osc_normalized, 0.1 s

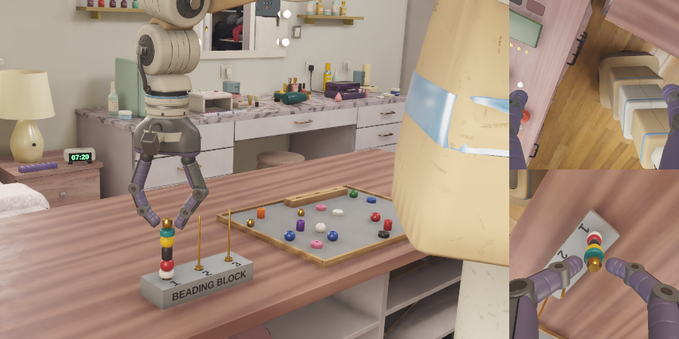R 453 -126 123, 0 0 -100, 99 17 0, 21, tips 0 -19 146, 0 19 146. L 454 282 307, 0 0 -100, 0 -100 0, 126, tips 0 75 146, 0 -74 147. Base. Camera 55 604 410, 33 -91 -25, -93 -35 4

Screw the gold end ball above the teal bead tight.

[0.001, -0.001, 0.002, 0.000, 0.001, 0.317, 0.64, 0.000, 0.000, 0.000, 0.000, 0.000, 0.000, 0.000, 0.000, 0.000, 0.000, 0.000, 0.000, -1.00, 0.000, 0.000, 0.000, 0.000, 0.000, 0.000, 0.000, 0.000, 0.000]
